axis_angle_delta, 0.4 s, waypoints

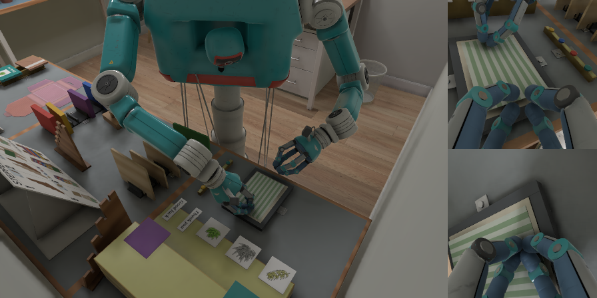R 459 129 28, -3 61 -79, -16 -79 -60, 2, tips 0 -9 124, 9 0 124, 0 6 122, -10 0 124. L 332 204 56, 51 -76 -41, -29 -60 74, 12, tips 0 13 123, 13 0 123, 0 -13 123, -13 0 123. Camera 941 171 691, -71 -15 -68, -17 98 -3

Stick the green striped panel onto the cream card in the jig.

right position: -0.2 0.1 0.6; rotation: -0.66 0.49 -0.57 0.9; gripper: 0.0; thumb: 0.0 0.8 -0.2; index: -0.9 0.0 -0.3; middle: 0.0 -0.6 -0.1; ring: 0.9 0.0 -0.3
left position: 0.1 0.3 0.3; rotation: -0.29 0.95 -0.07 0.1; gripper: 4.0; thumb: 0.0 1.5 0.0; index: 1.4 0.0 0.0; middle: 0.0 -1.4 0.0; ring: -1.4 0.0 0.0
